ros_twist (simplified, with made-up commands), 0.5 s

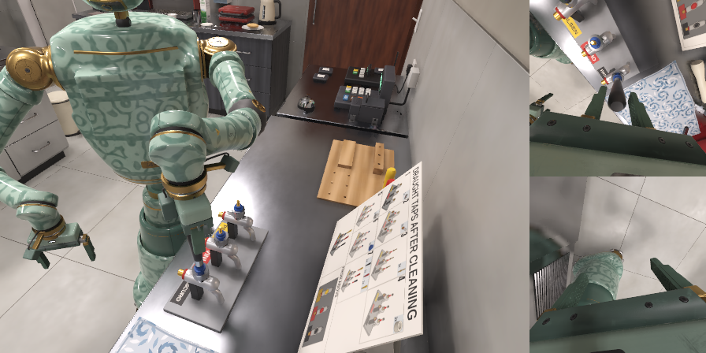R 327 -250 822, 0 0 -100, 0 -100 0, 110. L 590 118 1119, 0 0 -100, 98 22 0, 39. Base. Camera 987 142 1561, -76 20 -61, 24 97 2

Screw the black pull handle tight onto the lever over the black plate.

right_twist: {linear: {x: 0.000, y: 0.000, z: 0.000}, angular: {x: 0.00, y: 0.00, z: 0.00}}
right_gripper: {position: 0.110}
left_twist: {linear: {x: 0.000, y: 0.001, z: 0.001}, angular: {x: 0.00, y: 0.00, z: 0.87}}
left_gripper: {position: 0.052}
cmd_vel: {linear: {x: 0.000, y: 0.000}, angular: {z: 0.000}}
